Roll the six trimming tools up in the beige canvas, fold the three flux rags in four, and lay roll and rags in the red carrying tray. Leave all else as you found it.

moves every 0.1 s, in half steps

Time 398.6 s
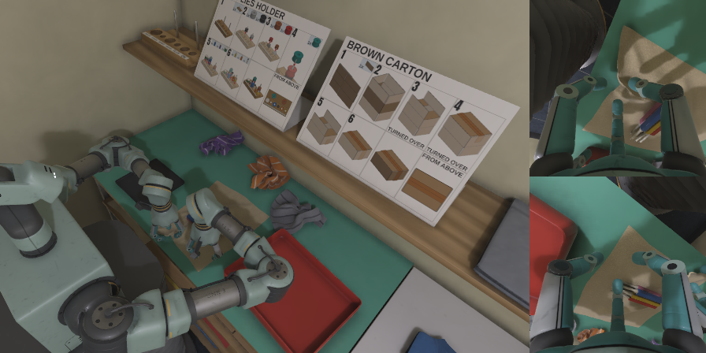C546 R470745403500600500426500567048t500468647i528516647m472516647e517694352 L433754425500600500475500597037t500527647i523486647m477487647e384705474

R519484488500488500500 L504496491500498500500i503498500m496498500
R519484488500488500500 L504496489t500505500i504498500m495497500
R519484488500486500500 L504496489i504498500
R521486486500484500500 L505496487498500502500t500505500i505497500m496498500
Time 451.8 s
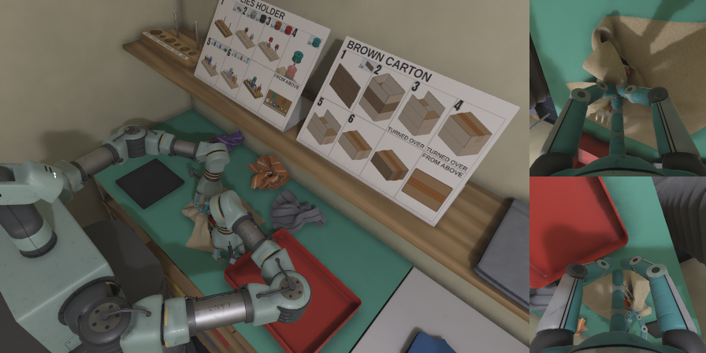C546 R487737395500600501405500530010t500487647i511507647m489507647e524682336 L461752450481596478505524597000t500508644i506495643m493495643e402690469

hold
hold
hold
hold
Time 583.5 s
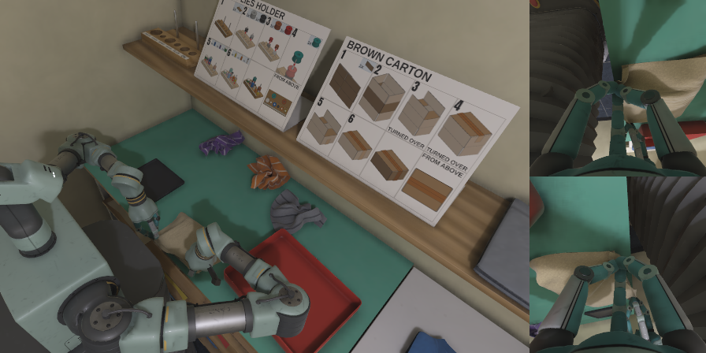C546 R460753392470594517405472488000t500494646i508499647m497507647e525689331 L421753422523596481535510593000t500503645i508497648m494497648e353706477

hold
R498500498 L498500498
R496502497 L498504498
R495506495 L498506498
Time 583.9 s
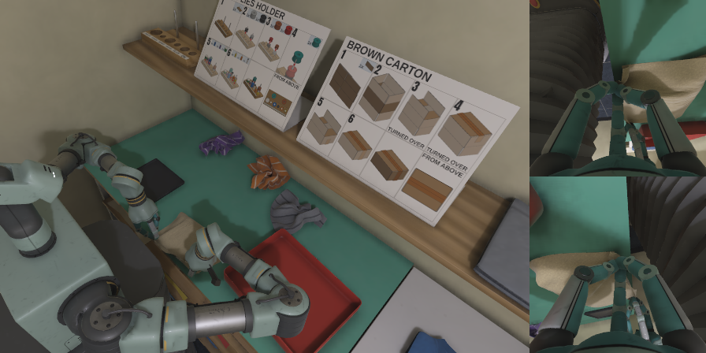C546 R460754392470594517405472488000t500494646i508499647m497507647e525689331 L421753422523596481535510593000t500503645i508497648m494497648e353706477

R495510493 L496510497
R493512492 L496510497
R493512492 L497512495
R493510492 L497510495
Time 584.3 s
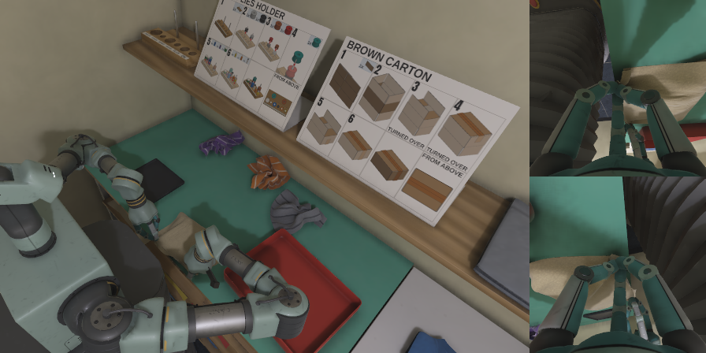C546 R459756391470594517405472488000t500494646i508499647m497507647e524691331 L420756422523596481535510593000t500503645i508497648m494497648e353707476

R495508493 L498508498
hold
hold
L498498498
hold
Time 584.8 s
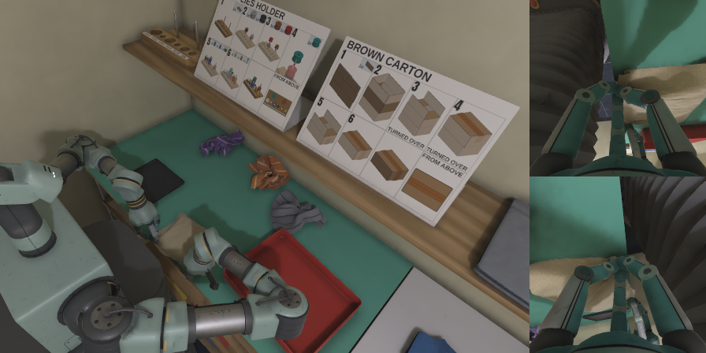C546 R458757391470594517405472488000t500494646i508499647m497507647e524692331 L420757422523596481535510593000t500503645i508497648m494497648e352708476

hold
Rt500523484i469486473m527479474 Lt500479486i469516474m532518472
Rt500510492i483494487m513488487 Lt500493494i483508487m517509486
Rt500493499i502505497m494499497 Lt500509500i501497497m497498496
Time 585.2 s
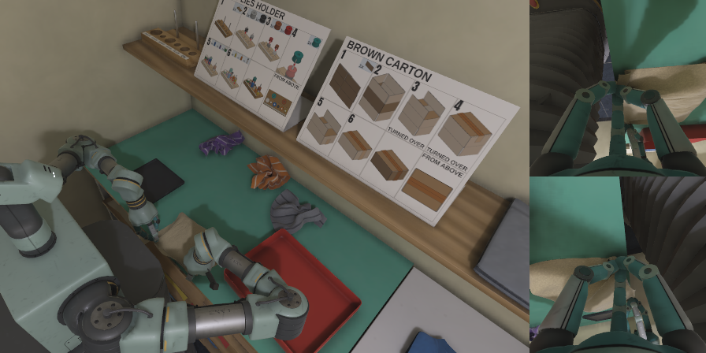C546 R458757390470594517405472488000t500494646i509499647m497507647e524692331 L420757422523596481535510593000t500504645i508497648m493497648e352708476

Rt500487501i509509500m487503500 Lt500515501i508493499m490494498
Rt500487502i510510501m485503501 Li509492500m489493499
Rt500492501i507508501m490503502 Li508495501m492495501
Ri502504500m496501500 Li503498501m497498501
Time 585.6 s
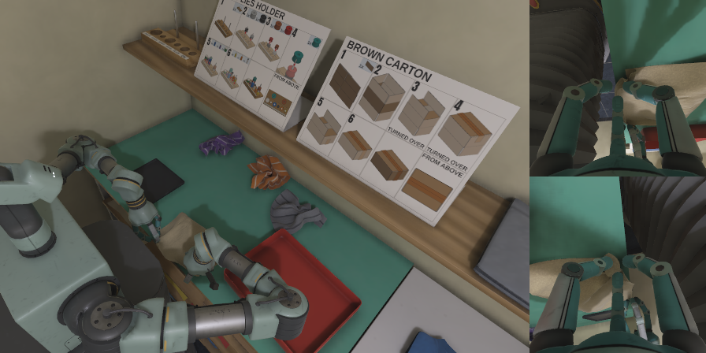C546 R458757390470594517405472488021t500482646i517508646m483509646e524692331 L420757422523596481535510593021t500518646i516490646m484491646e352708476

Rt500497500m500501500
Rt500497501i499500500m501500500
Rt500499501
Rt500503499i495497498m505497498
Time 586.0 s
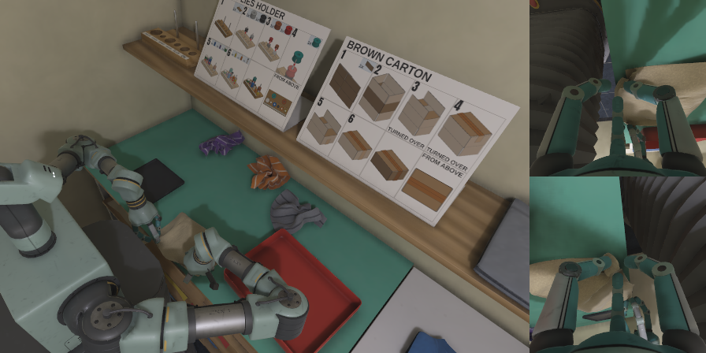C546 R458757390470594517405472488022t500481646i517510646m483510646e524692331 L420757422523596481535510593022t500518646i517490647m483490647e352708476

Rt500507498i491495496m509495496
Rt500507497i491495496m509495496
Rt500504499i496497498m504498498
Rt500500501i500500501m500500501
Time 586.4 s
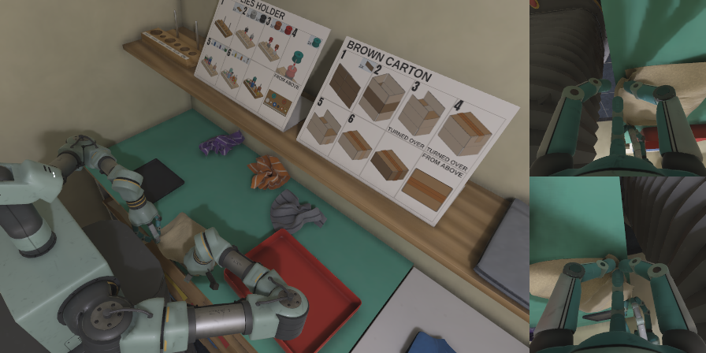C546 R458757390470594517405472488005t500488644i508505643m492505643e524692331 L420757422523596481535510593022t500518646i517490647m483490647e352708476

Ri503501502m497501502
Rt500498501i503502502m497502502
Rt500499501
Ri502501501
R500496498 Lt500501500
R500492498t500498500i502501501m498501501 L500492500
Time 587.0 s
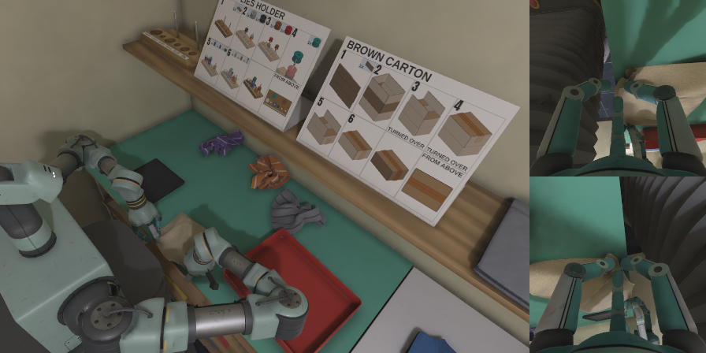C546 R458757390470594517405472488011t500486646i512507645m489507645e524692331 L420757422523596481535510593022t500518646i517490647m483490647e352708476

R503486496t500495500i505503501m495503501 L502486502t500502500i501500500m499499500
R505480495t500493501i506504502m493504502 L501478504
R507474495t500494501i505503501m494503501 L503472507t500502500i502499500
R507472497t500495501i505503501m495503501 L503468507
